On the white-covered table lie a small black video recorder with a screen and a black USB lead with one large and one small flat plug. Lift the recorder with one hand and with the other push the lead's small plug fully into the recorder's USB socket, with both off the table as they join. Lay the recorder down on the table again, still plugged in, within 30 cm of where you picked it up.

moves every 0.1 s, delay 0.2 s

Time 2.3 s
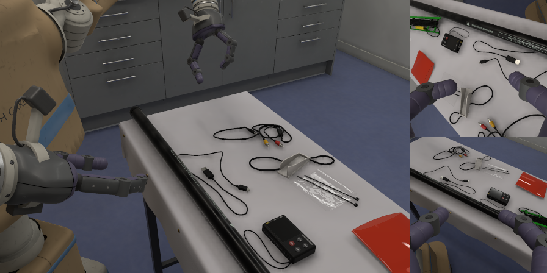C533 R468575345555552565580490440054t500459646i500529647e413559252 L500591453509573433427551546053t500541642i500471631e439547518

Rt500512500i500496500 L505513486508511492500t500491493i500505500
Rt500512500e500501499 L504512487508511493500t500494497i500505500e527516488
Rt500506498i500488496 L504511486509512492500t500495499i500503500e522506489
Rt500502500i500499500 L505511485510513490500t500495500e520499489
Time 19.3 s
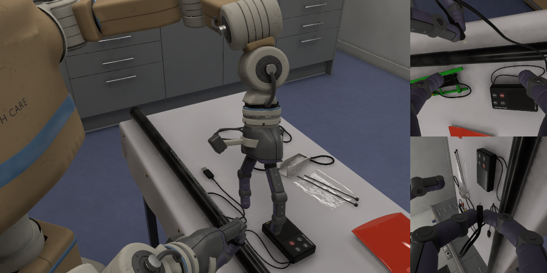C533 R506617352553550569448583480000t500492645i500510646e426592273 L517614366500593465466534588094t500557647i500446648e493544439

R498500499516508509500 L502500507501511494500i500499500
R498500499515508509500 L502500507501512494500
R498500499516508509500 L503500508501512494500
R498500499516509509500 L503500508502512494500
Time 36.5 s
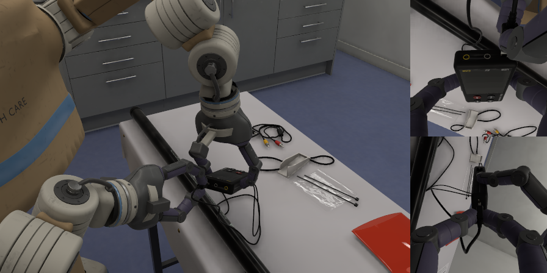C533 R492603369565540564517410539000t500492645i500509646e422611293 L505607380510599508411506544050t500541645i500474645e479521423

hold
hold
hold
hold
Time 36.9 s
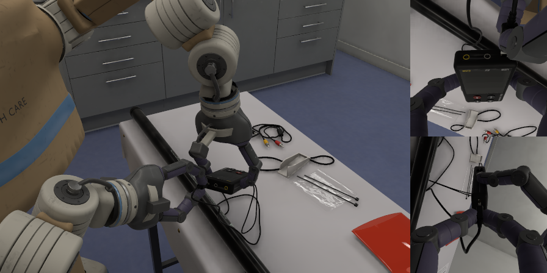C533 R492603369565540564517410539000t500492645i500509646e422611293 L505607380510599508411506544050t500541645i500474645e479521423

hold
hold
hold
hold
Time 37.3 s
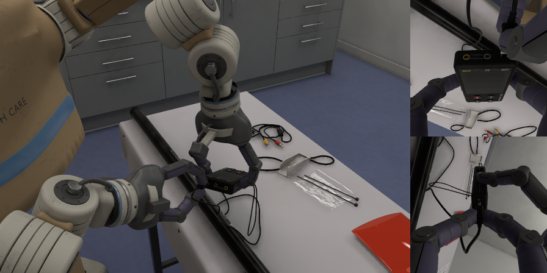C533 R492603369565540564517410539000t500492645i500509646e422611293 L505607380510599508411506544050t500541645i500474645e479521423

hold
hold
hold
hold
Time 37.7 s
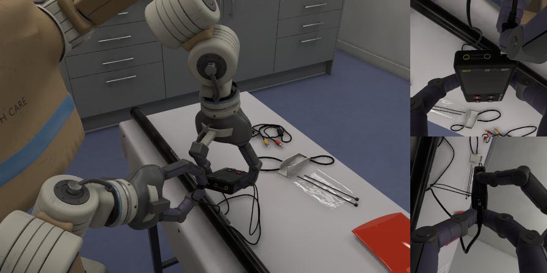C533 R492603369565540564517410539000t500492645i500509646e422611293 L505607380510599508411506544050t500541645i500474645e479521423

hold
hold
hold
hold
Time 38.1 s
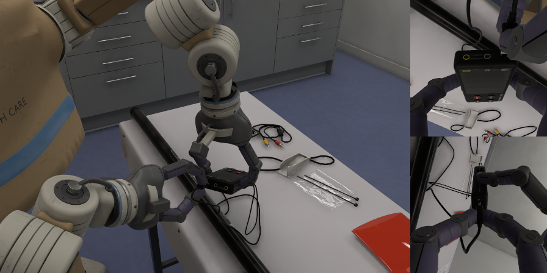C533 R492603369565540564517410539000t500492645i500509646e422611293 L505607380510599508411506544050t500541645i500474645e479521423

hold
R498500502503501498500
R498501502505502496500
R499501502504502497500
R500500502 L498498501
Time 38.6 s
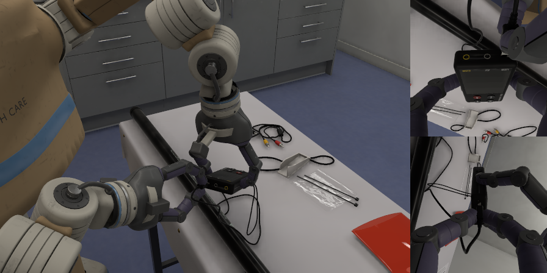C533 R492603369566539565516409538000t500492645i500509646e420612293 L505607380510599508411506544050t500541645i500474645e479521423

R500500502
R500500502
R500500503
R500500504
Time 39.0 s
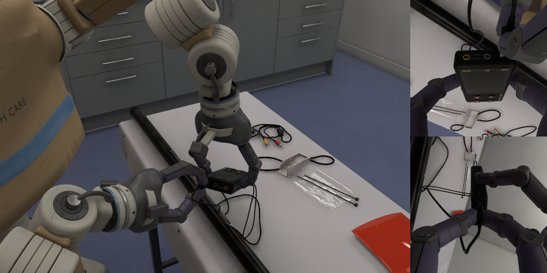C533 R492603370568535565515407534000t500492645i500509646e416616295 L505607380510599508411506544050t500541645i500474645e479521424

R498500503
R497500503
R497500504
R496499504 L498498499500500500500
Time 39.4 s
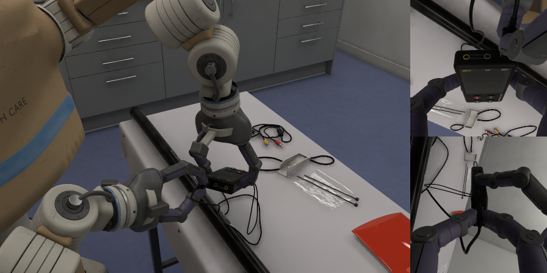C533 R492604370568535565515407535000t500492645i500509645e416616296 L505607380511599508411506545050t500541645i500474645e479521424

R496499504
R496500504500500500500
hold
R498499503
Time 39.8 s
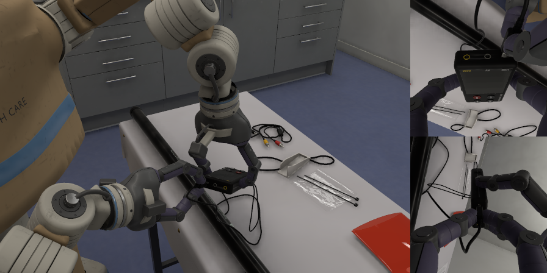C533 R491604371568535564515407535000t500492645i500509645e416616296 L505607380511599508411506545050t500541645i500474645e479521424

hold
hold
hold
hold
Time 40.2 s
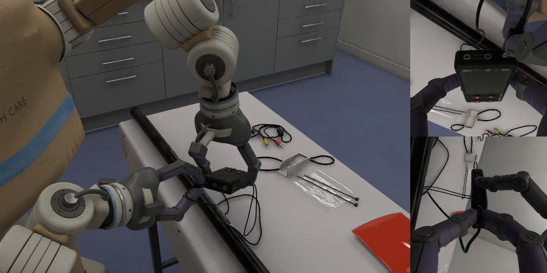C533 R491604371568535564515407534000t500492645i500509645e415617296 L504607380511599508411506545050t500541645i500474645e479521424

hold
hold
hold
hold
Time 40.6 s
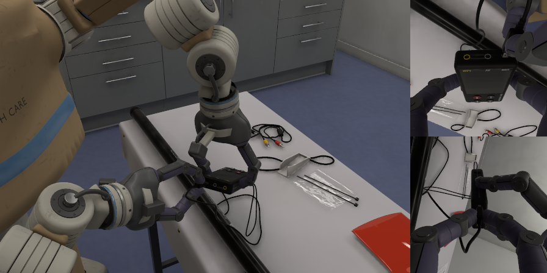C533 R491604371568535564515407535000t500492645i500509645e415617296 L504607380511599508411506545050t500541645i500474645e479521424

hold
hold
hold
hold
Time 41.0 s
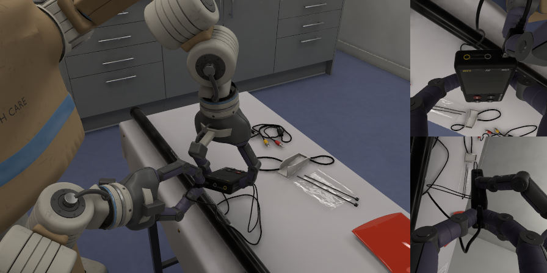C533 R491604371568535564515407535000t500492645i500509645e415617296 L504607380511599508411506545050t500541645i500474645e479521424

hold
hold
hold
hold
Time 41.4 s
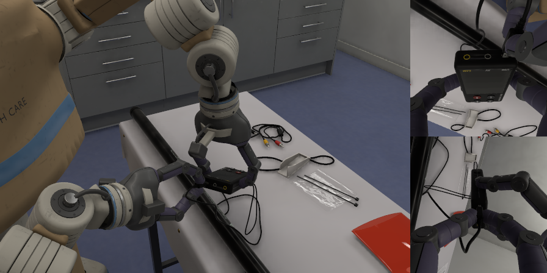C533 R491604371568535564515407534000t500492645i500509645e415617296 L504607380511599508411506545050t500541645i500474645e479521424

hold
hold
hold
hold
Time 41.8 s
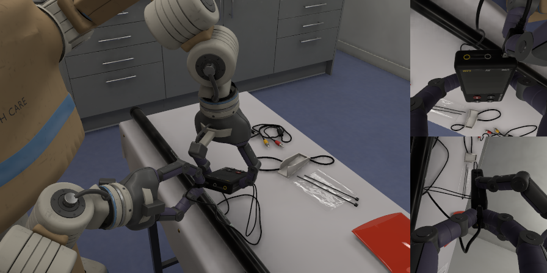C533 R491604371568535564515407534000t500492645i500509645e415617296 L504607380511599508411506545050t500541645i500474645e479521424

hold
hold
R501499502501496501500
R503499501501492503500
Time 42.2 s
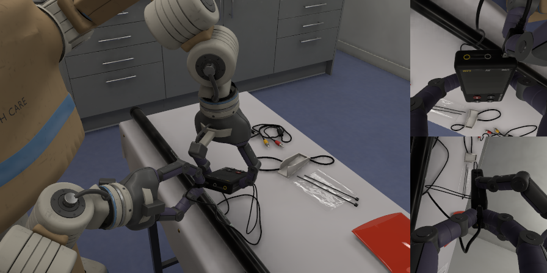C533 R491604371568535564515407534000t500492645i500509645e415617296 L504607380511599508411506545050t500541645i500474645e479521424

R505499500501490504500
R505499501501490504500
R503500503
R501501505
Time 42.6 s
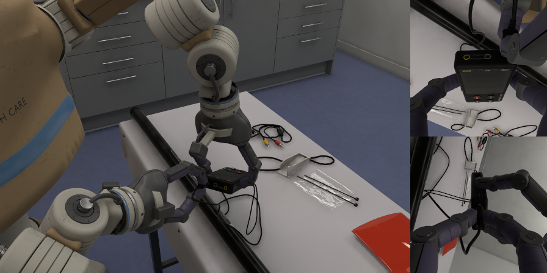C533 R492604371562536570515407535000t500492645i500509645e418614294 L505607380511599508411506545050t500541645i500474645e479521424

R501501507500499500500
R501501507
R501501506 Li500554465
hold
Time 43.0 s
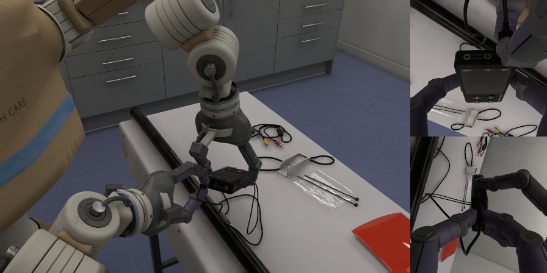C533 R493605371557537573515407535000t500492645i500509645e420612293 L505607381511599509411506545050t500541645i500474645e480521424

hold
hold
R499500506500503499500
R498500507499507497500
R497501507499509496500
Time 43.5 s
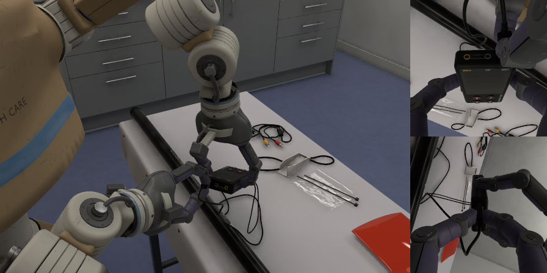C533 R493605372557537573515407535000t500492645i500509645e420612293 L505608381511599509411506545050t500541645i500474645e480521424

R498501508499509496500
R500502509 L497496496
R501503510500502499500
R503503510t500534475i500452459
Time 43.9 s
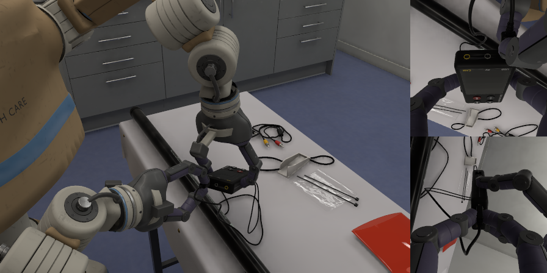C533 R493605372565535567514407535000t500492645i500509645e416616297 L505608381511599509411506545050t500541645i500474645e480521424

R502502510500500500500
R502502509
hold
hold
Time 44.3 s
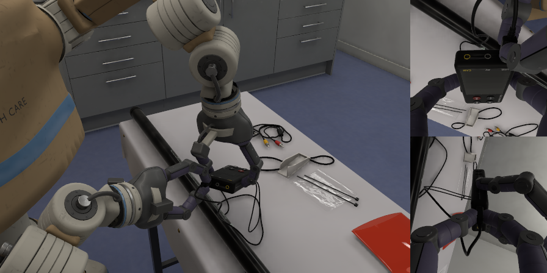C533 R493606374569534564514407534000t500493644i500510645e415618299 L506608381511599509411506546050t500541645i500474645e480521424

hold
R500500504
R499498501
R498497499
R498497498
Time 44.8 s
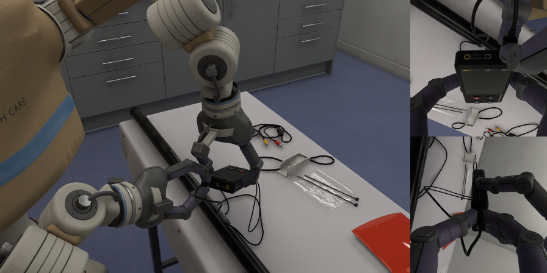C533 R493606374569534564514407534000t500493644i500510645e415618299 L506608381512599509411506546050t500541645i500474645e480521424

R498497497
R498496496
hold
R499497499
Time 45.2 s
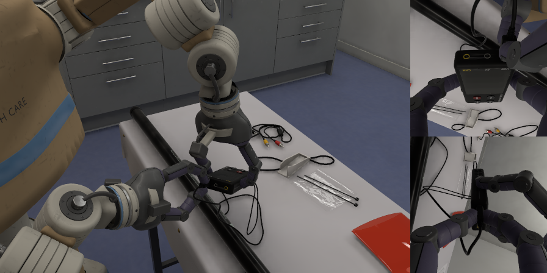C533 R493605372568534564514407534000t500493644i500510645e415617297 L505607380511599508411506545050t500541645i500474645e479521424

hold
hold
hold
Rt500528482i500458469
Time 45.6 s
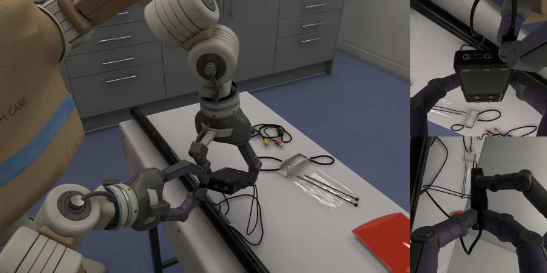C533 R492604371568534564514407534000t500493644i500510646e416617296 L505607380510599508411506545050t500541645i500474645e479521423

Rt500512494i500481491
Rt500499500i500501500
Rt500497500i500502500
Rt500496500i500504500
Rt500486500i500512499
Rt500485501i500513500
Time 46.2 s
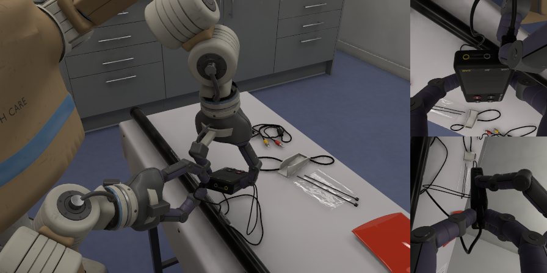C533 R492604371568534564514407534006t500490645i500512646e416616296 L505607380510599508411506545050t500541645i500474645e479521423

Rt500490501i500509500
hold
hold
hold
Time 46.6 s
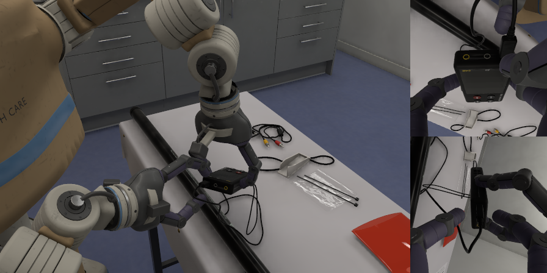C533 R493604371568534564514407534031t500476646i500524646e416616296 L505607380510599508411506545050t500541645i500474645e479521423

Re505492486
Re509482471
Re511474465
Re512470466
Re512468470
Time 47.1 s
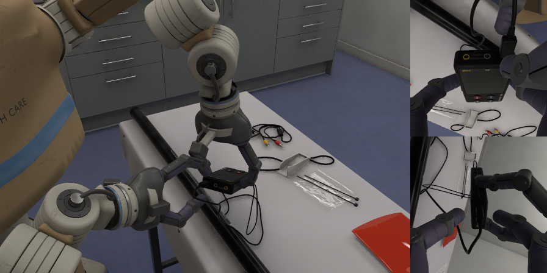C533 R493604371568535564514407534031t500476646i500524646e417613291 L505607380510599508411506545050t500541645i500474645e479521423

Re512467474
Re513465477
Re513464481
Re513462485
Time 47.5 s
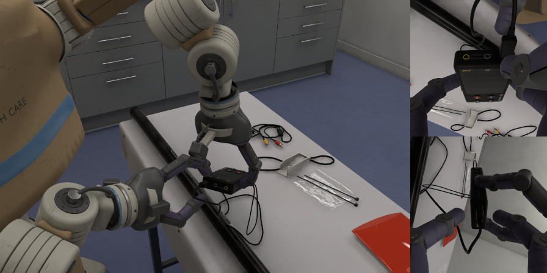C533 R493604371569534564514407534031t500476646i500524646e422600278 L505607380511599508411506545050t500541645i500474645e479521423

Re513460488
Re509470493
hold
R496498499
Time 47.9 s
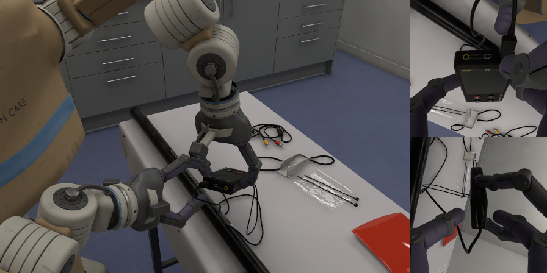C533 R493604371569534564514407534031t500476646i500524646e428585271 L505607380511599508411506545050t500541645i500474645e479521423

R493496495
R488492489 L499499501500501500500
R482488483 L500501501501503499500
R476484476 L503504500502506498500
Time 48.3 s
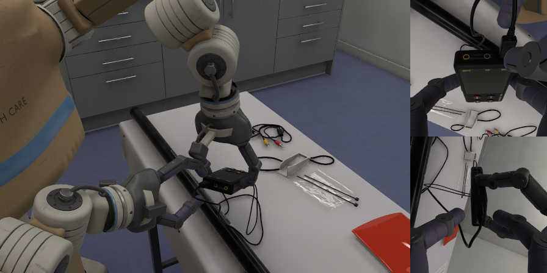C533 R491604370568534564514407534031t500476646i500524646e428581269 L505607380510599508411506545050t500541645i500474645e479521423

R471479470e474477469 L505507500502509497500
R470478468 L507510500503512496500
R473479472 L508512500504515495500
R479482477 L510514500504517494500
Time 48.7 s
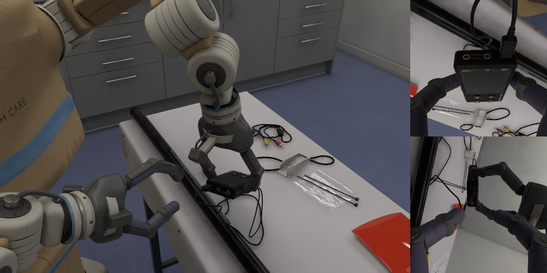C533 R481596358569534564514407534031t500476646i500524646e420575259 L507610380514599509416507554050t500541645i500474645e479522422

R485488485e480472485 L511515500504518494500
R491493492e489466492 L511515501504518494500
R497496497e496477497 L511515501504518494500
Re499493499 L510515501504518494500e506514498
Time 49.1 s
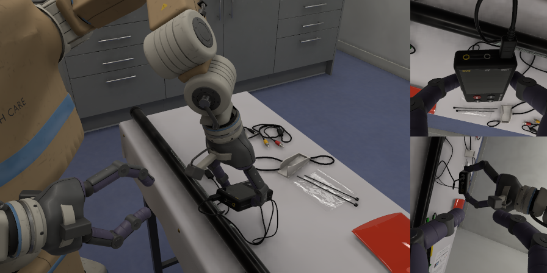C533 R472590349569534564514407534031t500476646i500524646e408565250 L512616379525596511433509574050t500541645i500474645e479525419

R500498501 L510515500504518494500e506514498
L511514501504518494500e504510498
L512515501504518494500e504510498
L514515503504518494500e508515503
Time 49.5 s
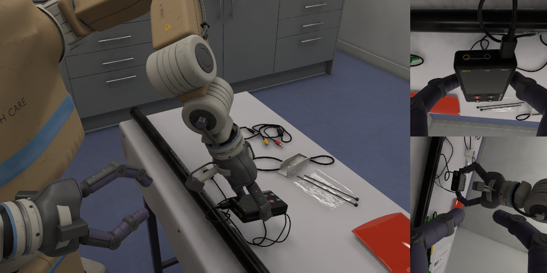C533 R472590348568534564514407534031t500476646i500524646e407559249 L517623379535593509455509589050t500541645i500474645e481529418

L518516505504518494500e513522509
L522517508504518494500e515524515
L527518510504518494500e516527519
L529518511503516495500e515528520
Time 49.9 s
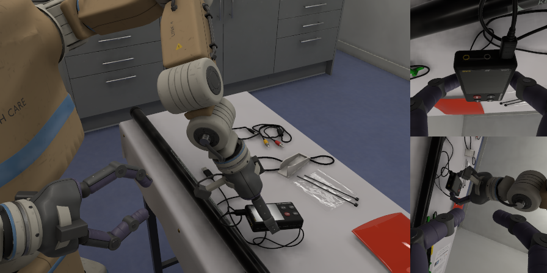C533 R472590348568534564514407534031t500476646i500524646e407559249 L524631379545589504481506598050t500541645i500474645e484535419

L531518512503514495500e513528521
L529516512502511496500e510525517
L524515510501508497500e507521512
L518512507501505498500e504518507
